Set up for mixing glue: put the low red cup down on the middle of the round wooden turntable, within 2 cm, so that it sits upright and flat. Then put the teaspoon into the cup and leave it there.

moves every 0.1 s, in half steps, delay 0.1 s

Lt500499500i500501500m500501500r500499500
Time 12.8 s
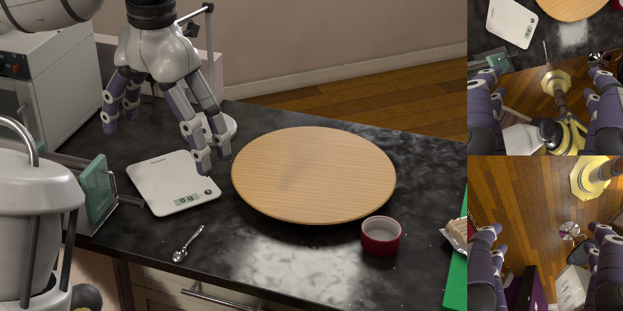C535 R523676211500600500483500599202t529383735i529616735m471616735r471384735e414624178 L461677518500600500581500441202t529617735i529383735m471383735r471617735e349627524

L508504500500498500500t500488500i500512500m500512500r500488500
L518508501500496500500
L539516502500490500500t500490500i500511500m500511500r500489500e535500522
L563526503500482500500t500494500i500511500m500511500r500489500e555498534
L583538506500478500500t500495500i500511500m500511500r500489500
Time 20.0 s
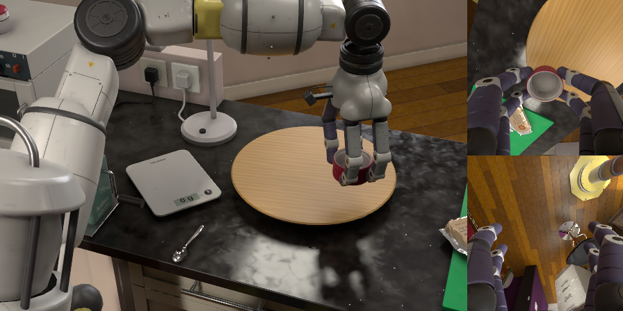C535 R523676211500600500483500599202t529383735i529616735m471616735r471384735e414624178 L555717551500600499469501595055t530540734i529459734m471459734r471540734e436633540

L472496548502444501500
L473494546502446501500
L472494548502446501500
L472496548501444502500
L475498545501448502500e488496499
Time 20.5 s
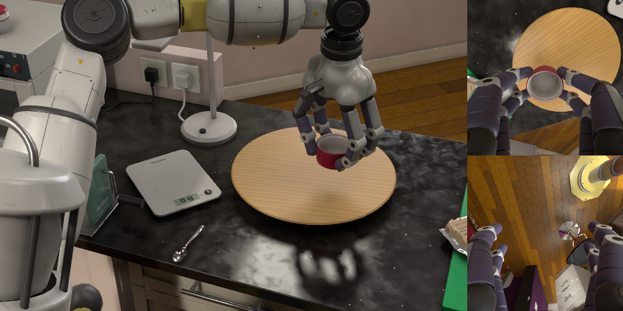C535 R523676211500600500483500599202t529383735i529616735m471616735r471384735e414624178 L547716565500600500424501565055t530540734i529459734m471459734r471540734e431630540

L479496538502458501500
L482498528502470501500
L490498514502482501500
L496498507
Lt499489497i501516496m501517495r501484496
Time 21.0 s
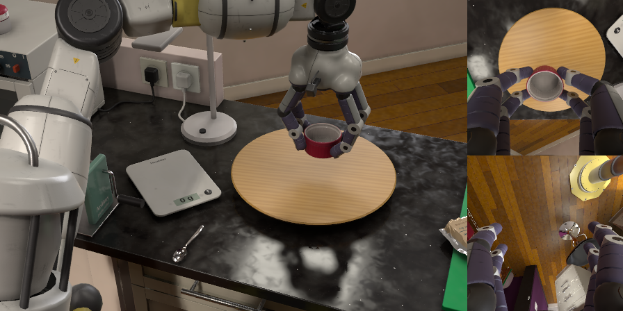C535 R523676211500600500483500599202t529383735i529616735m471616735r471384735e414624178 L543716572500600500408500538055t530540734i529459734m471459734r471540734e429629540

L500498500
hold
hold
L499504502
L496512507
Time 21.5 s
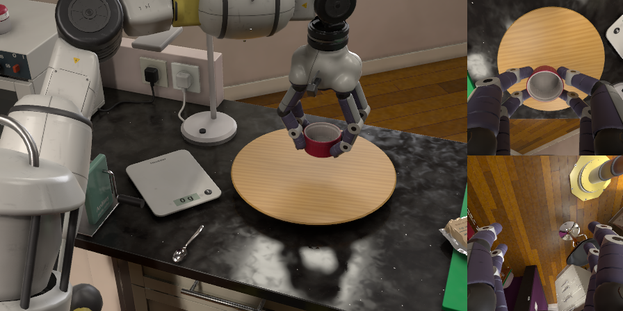C535 R523676211500600500483500599202t529383735i529616735m471616735r471384735e414624178 L543716573500600500408500539055t530540734i529460734m471459734r471541734e429629540

L492526514i501516496m501517495r501484496
L488538520i501516496m501517495r501484496
L486548519i501516496m501517495r501484496
L487554517i501515496m501517495r501484496
L492548512i501515496m501517495r501484495
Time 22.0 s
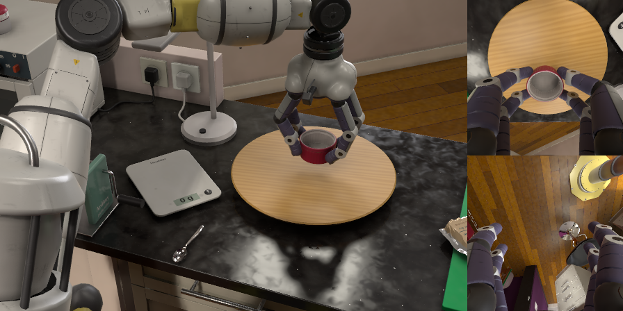C535 R523676211500600500483500599202t529383735i529616735m471616735r471384735e414624178 L540726577500600500408500539055t530540734i529460734m471459734r471541734e427633544

L496538505i501516496m501517495r501484495
L500524500i501516496m501517495r501484496
L498516499i501516496m501517495r501484496
L500510500i501516496m501517495r501484496e496510507
L500508500i501516496m501517495r501484496e498510508
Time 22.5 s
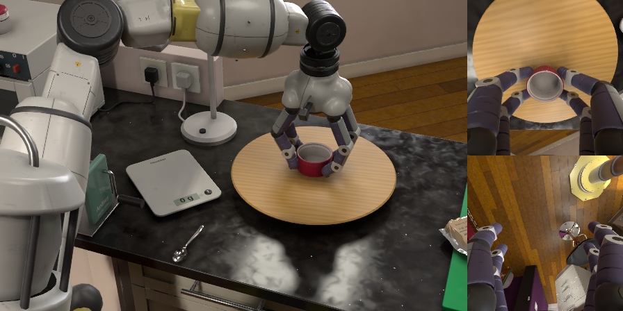C535 R523676211500600500483500599202t529383735i529616735m471616735r471384735e414624178 L539734578500600500408500539055t530540734i529460734m471459734r471541734e427636546

Li502516496m502517495r502484496e499504504
Li502515496m502517495r502484496
Li502515496m502517495r502484496
Li502515496m502517495r502484496
Li502515496m502517495r502484496
